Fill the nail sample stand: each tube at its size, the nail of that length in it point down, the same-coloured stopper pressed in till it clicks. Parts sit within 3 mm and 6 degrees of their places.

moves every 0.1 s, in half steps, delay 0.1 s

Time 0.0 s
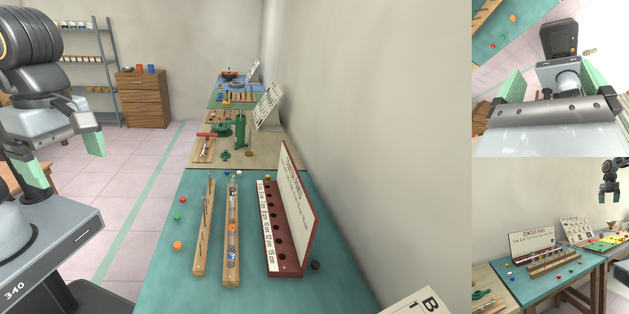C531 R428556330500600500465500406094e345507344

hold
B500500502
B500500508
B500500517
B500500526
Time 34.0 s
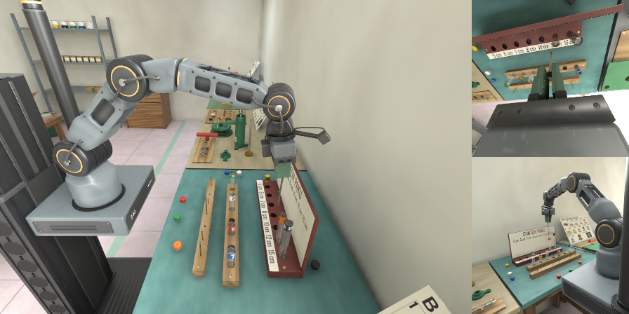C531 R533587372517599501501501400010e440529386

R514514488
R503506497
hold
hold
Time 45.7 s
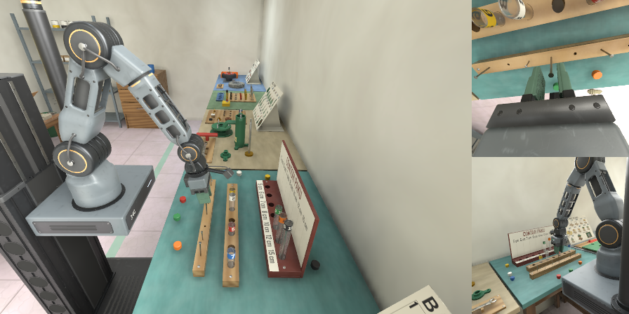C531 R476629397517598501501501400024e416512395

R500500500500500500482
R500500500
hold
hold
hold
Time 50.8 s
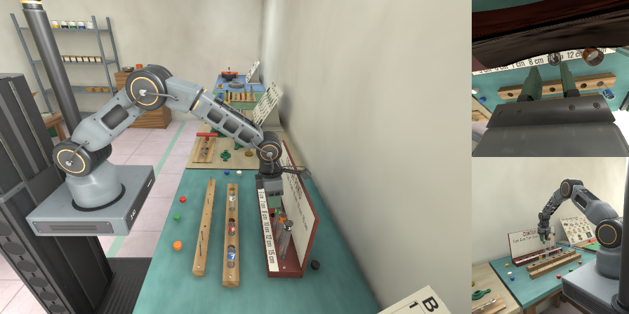C531 R532621386518598499501498400034e446534391

R433504535502500501500
R442506530
R445508529
R435510536502500501500
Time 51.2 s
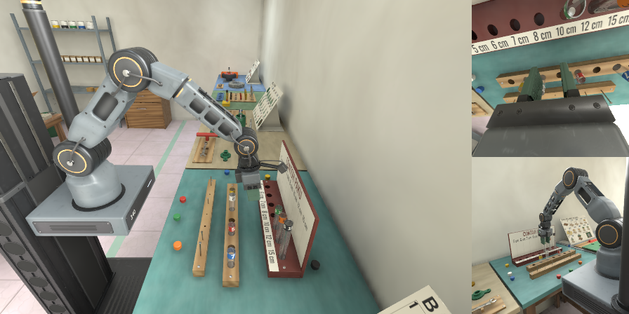C531 R515622395518598499501499400034e436525395

R425514540
R436524534
R458534522
R481542509
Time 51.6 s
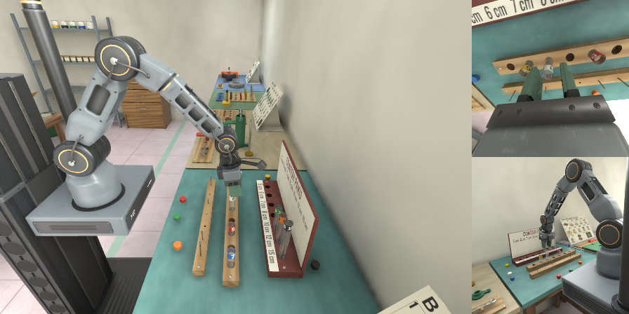C531 R500626403518598500501500400034e429519398

R495544502
R500530500
R502512501
R500502500
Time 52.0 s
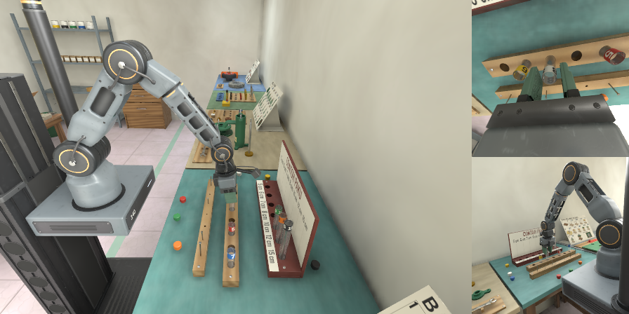C531 R498634404517598500501500400034e433522399

hold
hold
R500500500500500500483
hold
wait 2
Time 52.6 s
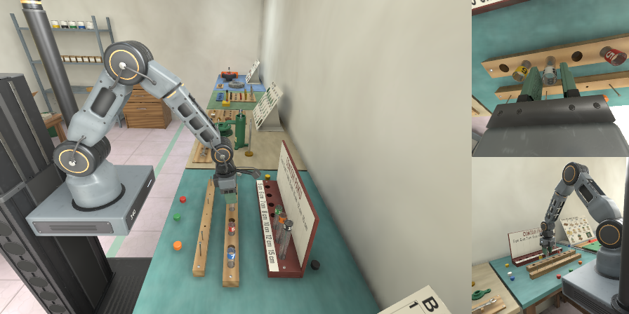C531 R498634404517598500501500400034e433522399

hold
hold
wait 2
R500492500
R501476498
